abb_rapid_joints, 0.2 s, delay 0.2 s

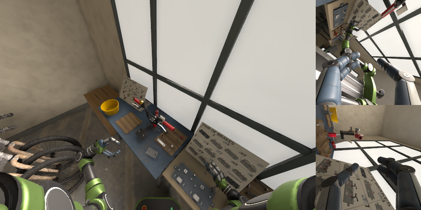R joints 74 -14 83 71 -98 -121, 344 -335 937, 73 53 43, -42 -15 90, 43, tips 0 -31 146, 12 29 147, -12 29 146. L joints 42 2 81 120 -106 148, 402 258 1053, -8 -99 9, 73 0 69, 40, tips 0 29 146, 12 -28 147, -12 -28 146. Torso joints 693. Base. Camera 114 1 1703, 72 1 -69, 1 -100 0
T_ROB_R: MoveAbsJ [73.9,-13.9,82.8,71.3,-98.3,-121.3], vmax, fine, tool0;
T_ROB_R: g_MoveTo 43.1;
T_ROB_R: Set_thumb [0.0,-30.8,145.7];
T_ROB_R: Set_index [11.5,29.3,146.7];
T_ROB_R: Set_middle [-11.5,29.4,146.5];
T_ROB_L: MoveAbsJ [42.0,2.1,81.3,120.1,-105.5,148.3], vmax, fine, tool0;
T_ROB_L: g_MoveTo 39.5;
T_ROB_L: Set_thumb [0.0,28.9,145.5];
T_ROB_L: Set_index [11.5,-27.7,146.5];
T_ROB_L: Set_middle [-11.5,-27.6,146.4];
Set_torso [693.3];
Set_base [0.0,0.0,0.0];

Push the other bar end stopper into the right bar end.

T_ROB_R: MoveAbsJ [63.9,-15.3,85.2,69.0,-98.0,-95.3], vmax, fine, tool0;
T_ROB_R: g_MoveTo 43.3;
T_ROB_R: Set_thumb [0.0,-31.2,145.6];
T_ROB_R: Set_index [11.5,29.7,146.8];
T_ROB_R: Set_middle [-11.5,29.3,146.3];
T_ROB_L: g_MoveTo 40.1;
T_ROB_L: Set_thumb [0.0,28.8,145.5];
T_ROB_L: Set_index [11.5,-27.8,146.4];
T_ROB_L: Set_middle [-11.5,-27.1,146.3];
Set_base [0.0,0.1,0.0];
